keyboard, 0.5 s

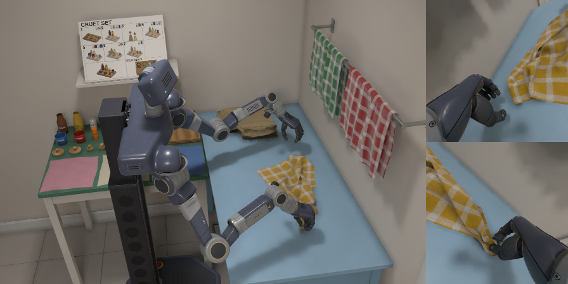R 312 1300 1275, 8 100 2, 97 -9 22, 0, tips 20 38 125, 21 53 126, 8 51 126, -13 46 122, -27 49 109. L 334 1240 1798, 6 100 -4, -88 7 47, 35, tips 15 -22 124, 21 -72 125, 4 -72 125, -13 -73 122, -28 -75 109. Base. Camera 2117, -3 57 82, 100 4 0

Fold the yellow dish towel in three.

R> w1 L> x1
